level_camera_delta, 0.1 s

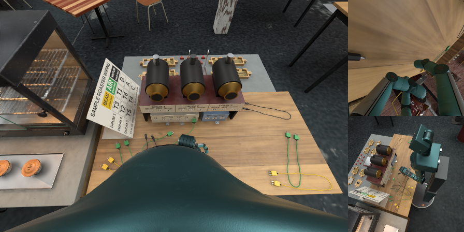R 164 792 195, 70 71 -2, 71 -70 2, 42, tips 0 30 106, 25 15 152, -26 15 152. Base. Head -3 60. Camera 852, 0 87 50, 100 0 0

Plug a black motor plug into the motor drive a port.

R446502504501503502499t500500500i500500499m500500500 B500500500
